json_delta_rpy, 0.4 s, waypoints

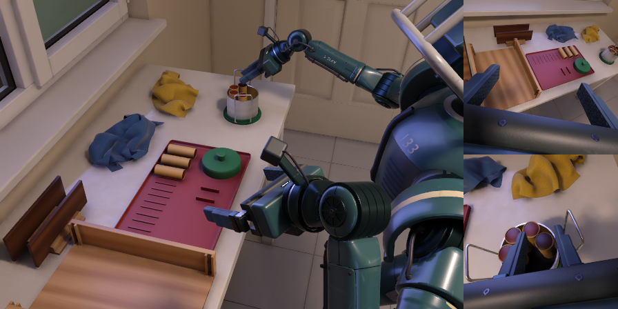R 583 -522 924, 76 13 -64, 18 -98 1, 37. L 347 259 1188, 75 -44 -50, -49 -87 4, 110. Base. Camera 202 749 1669, 25 -74 -62, -95 -32 0

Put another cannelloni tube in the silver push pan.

{"right": {"position": {"x": -0.9, "y": 49.6, "z": 36.7}, "rotation": {"roll": -19.1, "pitch": 1.3, "yaw": 15.5}}, "left": {"position": {"x": -0.1, "y": 0.1, "z": -0.2}}, "base": {"forward": 0.0, "left": -0.2, "turn_left": 0.0}}
